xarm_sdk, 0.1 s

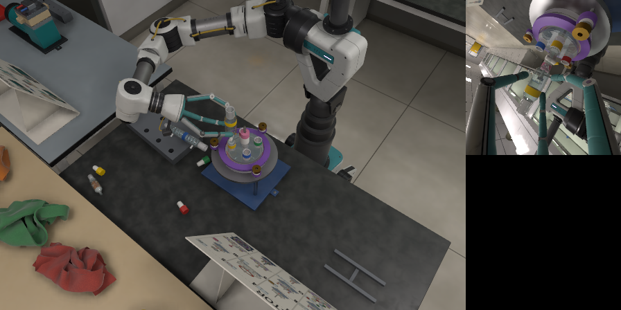R 448 -41 278, -66 66 -37, -70 -71 0, 51, tips 0 -44 201, 24 11 199, -23 11 199. Base. Camera 902 499 1130, -37 -43 -82, -74 68 -2
arm.set_servo_cartesian([448.2, -40.5, 277.7, -179.3, 68.5, -44.2])
arm.set_gripper_position(250)
arm.move_thumb(0.0, -43.7, 201.3)
arm.move_index(24.0, 11.5, 198.9)
arm.move_middle(-23.4, 11.5, 199.2)
base.move(0.0, 0.0, 0.0)

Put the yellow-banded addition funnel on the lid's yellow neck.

arm.set_servo_cartesian([448.2, -39.9, 277.8, -179.4, 68.5, -44.2])
arm.set_gripper_position(240)
arm.move_thumb(0.0, -42.5, 199.7)
arm.move_index(22.0, 11.5, 198.9)
arm.move_middle(-21.4, 11.5, 199.2)
